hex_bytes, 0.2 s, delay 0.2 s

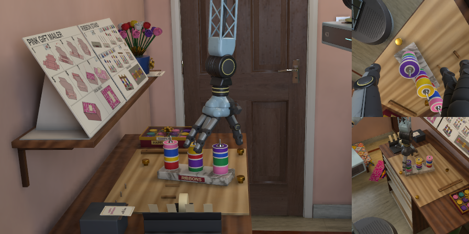R 132 529 1648, -4 100 -2, -84 -4 -55, 152, tips 0 -90 177, 30 120 161, 0 90 179, -30 120 161. Camera 680, -1 25 97, 100 4 0

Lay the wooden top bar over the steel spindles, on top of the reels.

6E77F17478037E876812880085E7FA8008008008007AA7F4800800800
